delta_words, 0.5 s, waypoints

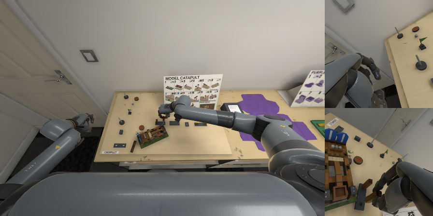R 9 668 376, -2 100 0, -94 -2 35, 0, tips 15 34 123, 24 56 125, 6 45 64, -13 42 57. L -421 590 271, 0 100 0, 27 0 -96, 10, tips 17 -28 108, 26 -65 109, 6 -44 75, -13 -40 66. Base. Head 0 56. Camera 773, 0 83 56, 100 0 0

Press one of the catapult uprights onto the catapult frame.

R left 54 up 50 near 41 ccw 8t507522492i498479490m500500500r500499501 L right 0 open 1t500501500i500500500m500500499r500500500 B500500500
